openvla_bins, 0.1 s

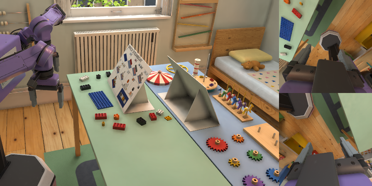R -362 41 1084, -6 87 49, 100 5 3, 94. L -431 -98 1270, -6 87 50, -70 32 -64, 94. Base. Camera 889, 6 -87 -50

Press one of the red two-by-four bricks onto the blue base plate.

128 128 128 128 128 128 255 128 128 128 128 128 128 255 128 128 128
